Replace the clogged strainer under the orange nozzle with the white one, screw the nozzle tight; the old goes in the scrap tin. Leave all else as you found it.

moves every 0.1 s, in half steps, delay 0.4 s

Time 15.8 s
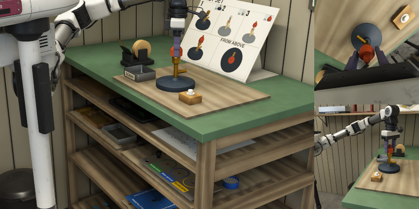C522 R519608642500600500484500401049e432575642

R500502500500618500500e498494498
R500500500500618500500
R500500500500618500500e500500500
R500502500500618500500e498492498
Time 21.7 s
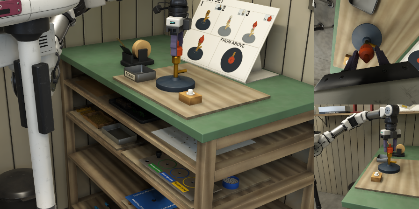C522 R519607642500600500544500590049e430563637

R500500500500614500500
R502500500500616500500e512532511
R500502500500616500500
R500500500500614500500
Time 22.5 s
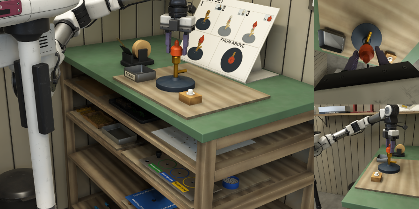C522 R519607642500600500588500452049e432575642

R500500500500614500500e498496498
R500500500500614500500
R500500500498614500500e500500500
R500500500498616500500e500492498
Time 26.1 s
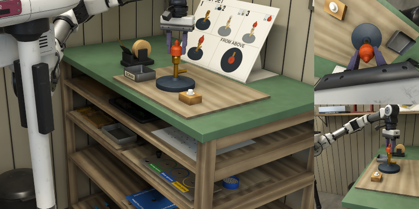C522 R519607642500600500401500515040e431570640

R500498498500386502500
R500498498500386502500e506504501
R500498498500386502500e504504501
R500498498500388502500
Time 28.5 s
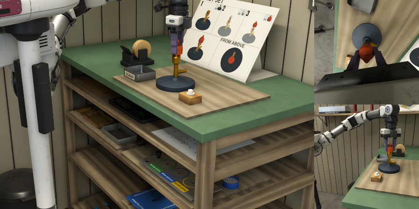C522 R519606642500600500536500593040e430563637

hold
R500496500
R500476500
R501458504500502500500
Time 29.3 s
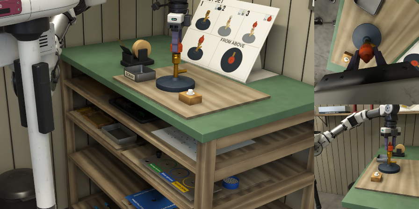C522 R519603642500600500526500597040e430562637

R506546562500554500500
R507552557500554498500
R506558552502554498500
R505562548502552498500
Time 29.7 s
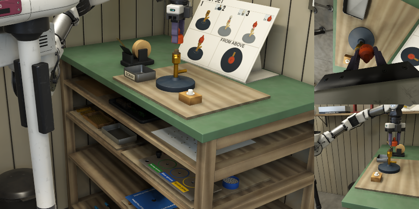C522 R520599652500600499545501589040e433562636

R504566542500554500500
R505568538500554500500
R504570531500552500500
R503570525500548498500
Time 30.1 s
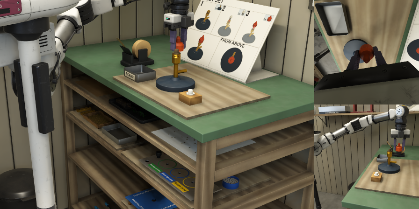C522 R521610663500600500575500566040e435570640

R503564517500536498500
R502554513500522500500
R501538504
R500524502
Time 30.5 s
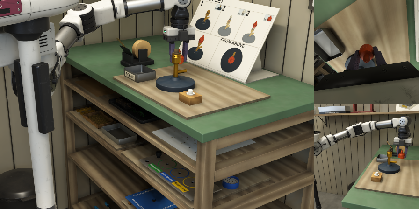C522 R521625670499600500594501534040e437579643

R500514500
R500510500500500500522
hold
hold
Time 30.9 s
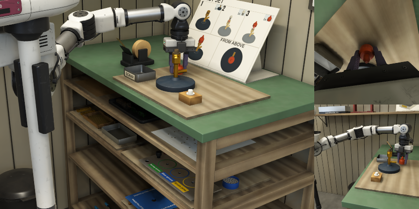C522 R522635672500600499598501521040e437585644

hold
hold
hold
hold
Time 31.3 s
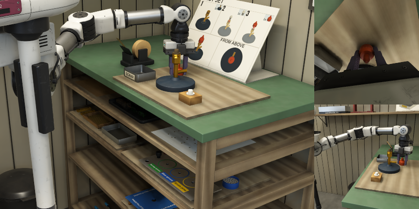C522 R522636673500600500598500521040e436586645

hold
R498480500
R498456498502502498500
R497434493512516500500
R496426489524532503500
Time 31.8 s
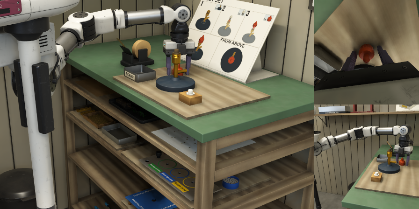C522 R522636673500600500598501521062e436586645

R495424483534544503500
R497426477539550500500
R498432471542552496500e451458492
R497436465540554492500e447484501
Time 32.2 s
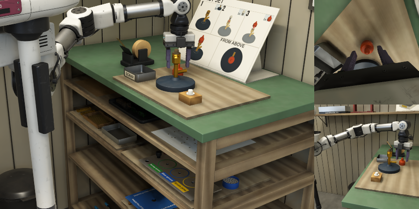C522 R521627672500600505599500514062e436582644

R498440459539554488500e439504508
R497442453538554485484e438520512
R499448445537554481500e434522511
R500454441533552478500e429520508
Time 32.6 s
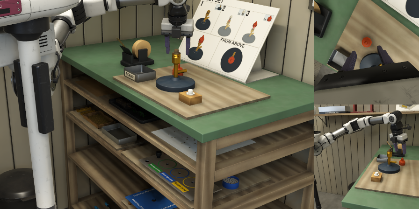C522 R521612667507595532598500479062e429571641

R501462437529550475500
R499472436525546477500
R497490444516532483500
R496502458508516489500
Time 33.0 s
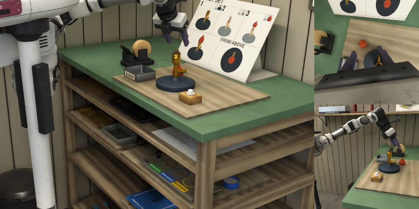C522 R521600656533581548582500443061e416574643

R498506477
R499502494500502500500
hold
hold
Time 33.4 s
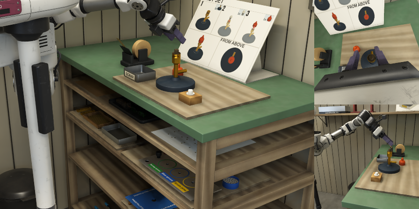C522 R520596644557567547564500423046e404578644

hold
hold
hold
hold
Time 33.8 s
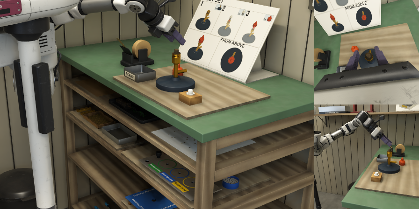C522 R520596643558566547563500422046e403579644

hold
R502516500
R502530500
R502534500
R500526500500500498460
R500516500500500498460
R500506500500500500460
R500502500
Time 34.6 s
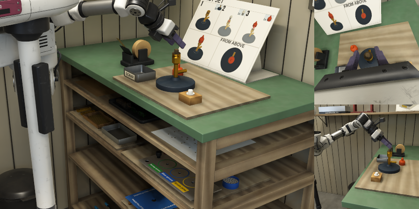C522 R520600643558566547563500422046e403580645

R500500500500500500463
hold
hold
hold
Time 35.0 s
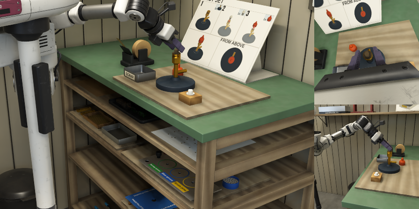C522 R520603643559566547563500422030e402582645

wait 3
R500488500
R500474500
R500462500
R496464501
R472480519500494500500
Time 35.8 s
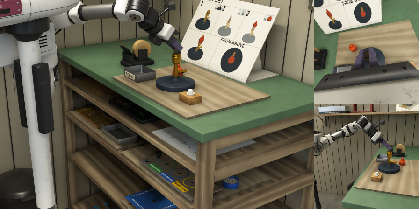C522 R520603643559566547563500422015e402582645

R446500536500488500500
R425524550500482500500
R417542555500478500500
R417556555500476502500
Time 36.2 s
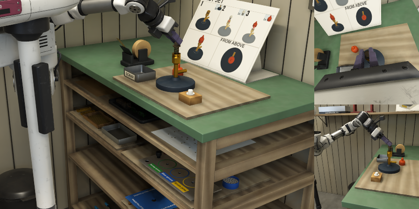C522 R519596643559566547563500422015e402579644

R420560553500476502500
R425558548500478500500
R434556542500480500500
R451544531500486500500
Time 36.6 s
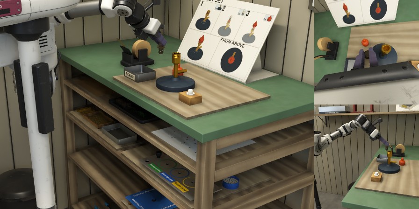C522 R504602653552566554573500431015e390583642

R469530520
R486516509
R495506503500498502500
hold
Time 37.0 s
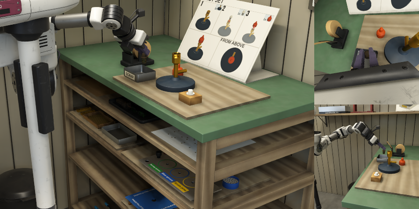C522 R489614663543566562582500443015e375591639

hold
hold
R500500500
hold
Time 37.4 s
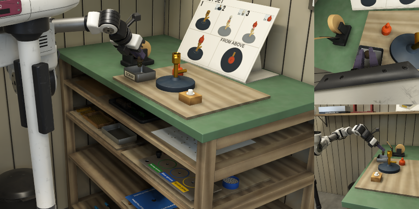C522 R487616664541566562583500444015e374592638

hold
R500514500
R500528500
R500540500
R500538500
R500530500
R498518500
R500510500
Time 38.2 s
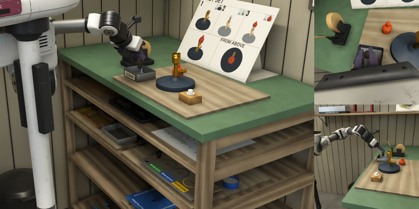C522 R487619664541567562583500444015e374593638

R500508500500500500521
hold
hold
hold
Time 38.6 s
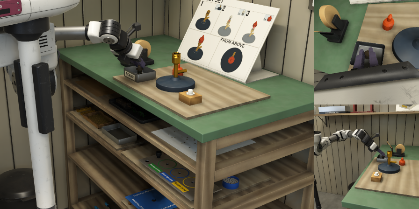C522 R487625664541566562583500444015e373597638

R500500500
hold
hold
hold
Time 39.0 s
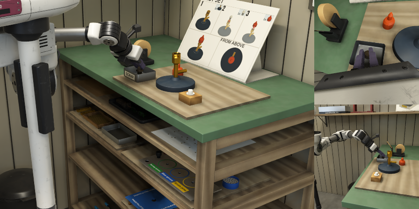C522 R487626664541566562583500444023e373597638

R500480500
R499460494
R501454465
R505462436500500500510
R518474414500502500500
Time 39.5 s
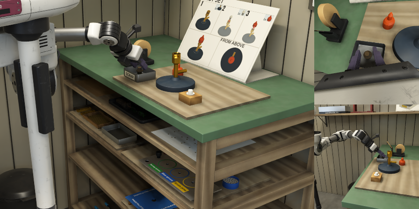C522 R487626664541566562583500444036e373597638

R529482406500504500500
R545492401500512500500
R554498403500522500500
R562502404500530500500e565486519
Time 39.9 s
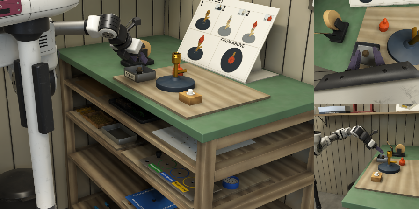C522 R487618658541566562583500444036e375592639

R566504407500536500500e564492517
R570508408498538500500e566496515
R573510413498538500500
R578510418500538500500
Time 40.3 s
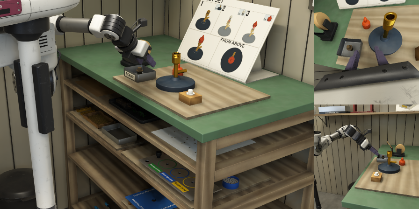C522 R497616636548566558577500436046e390586643

R583510423500538500500
R583510435498532500500
R575508450498526498500
R557504473500518498500
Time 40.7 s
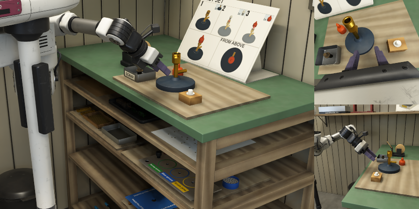C522 R509617619560566545560500420046e401585646

R537502489
R519500498
hold
hold
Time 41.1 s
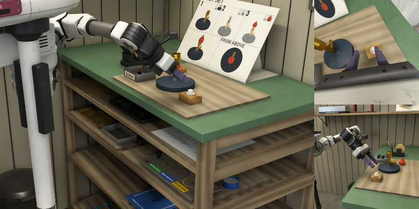C522 R527619605569566529539500408046e420587647

hold
hold
hold
R500500502
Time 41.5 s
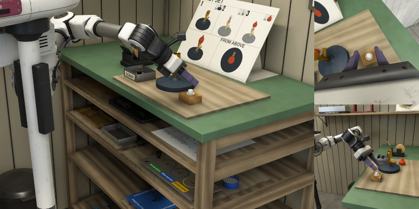C522 R531619604570566528537500407046e422587647

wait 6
R502516498
R502530498
R500534498
R500528498500502500460
R500518498500502500460
R500508500500500500460
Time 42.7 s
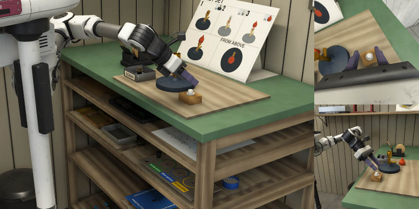C522 R531620605570566528537500407046e422588647

R500502500500500500463
R500500500
hold
hold
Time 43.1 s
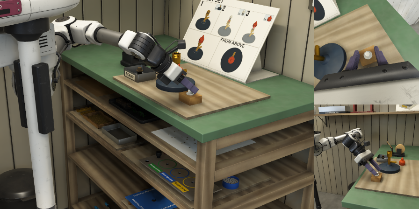C522 R531626604570566527536500407030e422591648

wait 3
R500486500
R500474500
R500464500
R497460504500498500500
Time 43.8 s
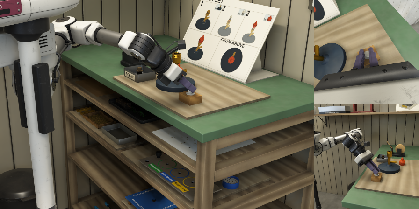C522 R531626604570566527536500407015e422591648

R494448521500494500500
R485436544500488500500
R478428567500484500500e457464491
R473426580500478500500
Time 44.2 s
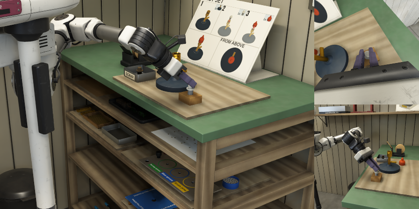C522 R531621604570566527536500407015e422589647

R470430590500476500500
R467438591500476500500
R467448593500478500500
R470460590500480500500
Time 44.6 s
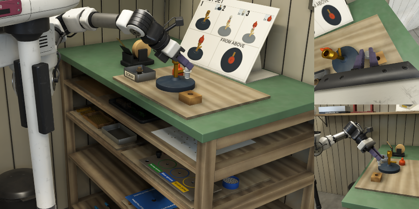C522 R528608614567566533545500410015e416583646

R477478571500486500500
R485496546502492500500
R491504523
hold
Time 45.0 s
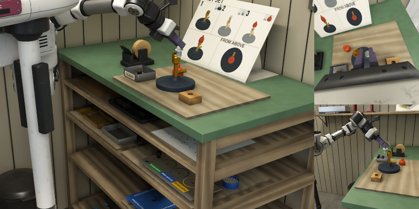C522 R520595635560566544560499420015e405578644

hold
hold
hold
hold
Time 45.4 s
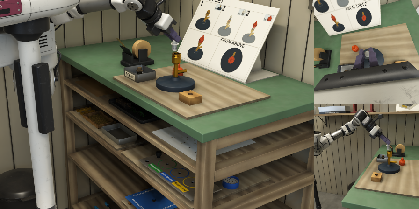C522 R518594641559566547562500422015e402579644

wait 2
R509502506
R514506511
R513512509
R505514503
R502516500
R500516500
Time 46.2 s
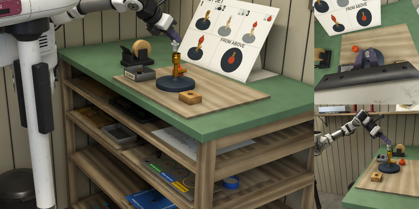C522 R519595642559566547563500422015e402579644

R500520500
R500522500
R500524500
R500522500
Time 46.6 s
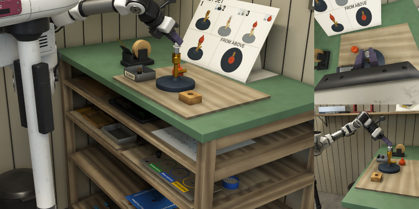C522 R520598643559566547562500422015e403580645

hold
hold
hold
R500502500498500502530
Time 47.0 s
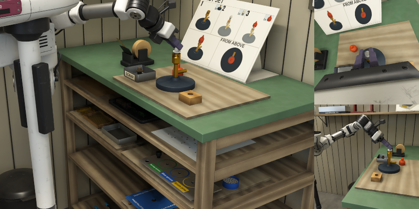C522 R520602643559566547563500422015e403582645

hold
R500504500500500500500
hold
hold
hold
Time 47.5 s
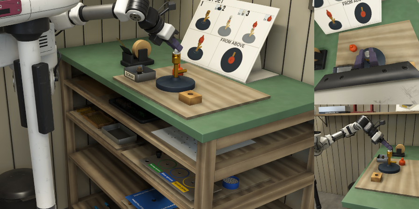C522 R520603643559566547563500422015e403583646

R500498500
hold
R500496500
R500478500
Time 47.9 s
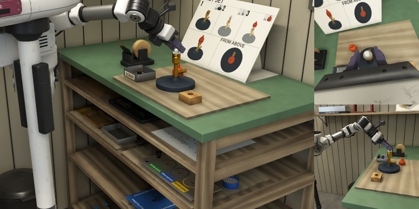C522 R520603643559566547563500422045e403583646

R500462508497496504521
R502468531489478512500
R501492557479460522500
R501520567468446526500
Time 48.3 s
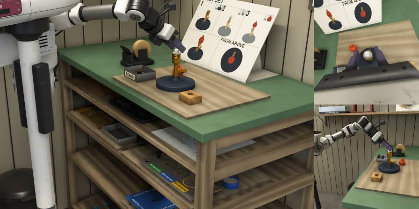C522 R520603643559566547563500422045e403583646

R497538563462440527500
R497548556458436524500
R500550551457436522500
R501554547454436515500
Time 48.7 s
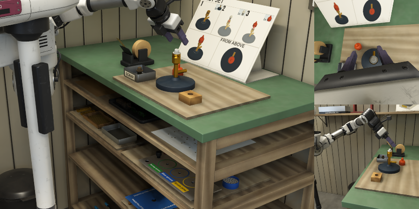C522 R520598651542576549576500435065e409577644

R503554544453438509500
R504554542454440503500
R507550538459446500500
R506542532472462498500e527520499
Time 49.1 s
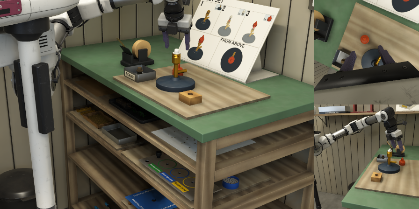C522 R520608662509594534597500474066e425575643

R505532524484478497500e515506499
R503514515495490497500
hold
hold
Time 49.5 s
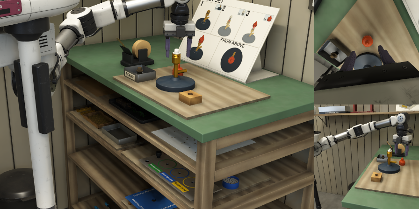C522 R521619670499600504599500515066e437582644

hold
R500500500
hold
hold
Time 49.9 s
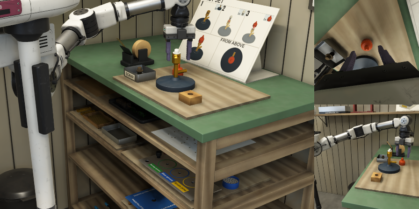C522 R522622673500600500598500521066e438583643

R500520500
R500540500
R500554500
R500554500
R500546500
R500534500500500500460
R500518498500500500460
